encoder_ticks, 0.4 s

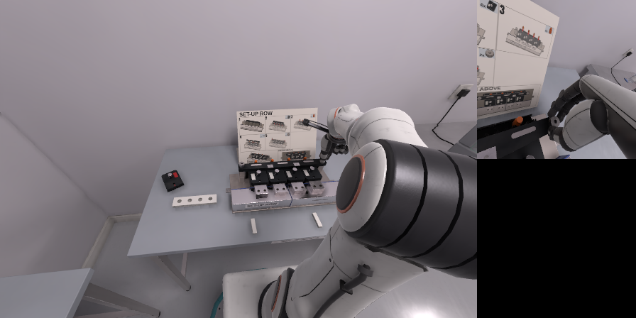R joints 30 1 111 -27 38 18, 550 -304 951, 1 0 -100, 69 -72 1, 15, tips 18 51 175, 34 85 178, 9 88 179, -14 58 85, -30 57 76. Torso joints 383. Base. Head -6 42. Camera 25 146 1457, 74 -8 -67, -10 -99 0
2393,2054,3313,1738,2483,2251,15,18,51,175,34,85,178,9,88,179,-14,58,85,-30,57,76,383,0,0,2048,1980,2526

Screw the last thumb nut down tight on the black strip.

2343,2073,3288,1549,2595,2512,0,26,78,165,31,70,173,8,67,169,-14,59,81,-30,58,72,383,0,0,2048,1980,2526
